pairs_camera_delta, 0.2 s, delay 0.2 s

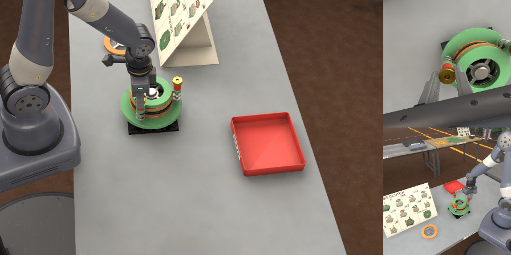R -145 -79 1791, -5 64 77, -13 -77 63, 28. Base. Camera 2277, 5 -64 -77

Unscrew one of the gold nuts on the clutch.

position x=+0 y=+1 z=+0 rotation rx=+0.0 ry=-0.3 rz=-0.4 grip=+10 | base forward=+0 left=+0 turn_left=+0.0
